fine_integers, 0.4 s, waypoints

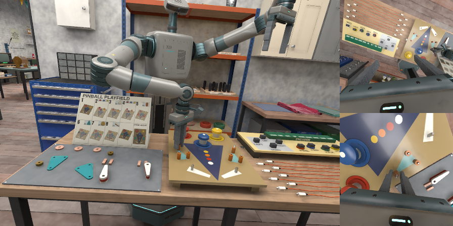R 529 -182 63, 0 -1 -100, 33 -94 1, 28. L 631 230 533, 0 0 -100, 0 -100 0, 128. Base. Camera 1130 -598 452, -82 48 -30, 48 87 7
52910,-18245,6307,30914,5256,7,2783,63146,23039,53284,-31408,-2,34,12800,0,0,0

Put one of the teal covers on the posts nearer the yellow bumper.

52237,-21967,11302,31002,4711,12,2783,63150,23085,53280,-31408,-3,42,12800,8,8,-1
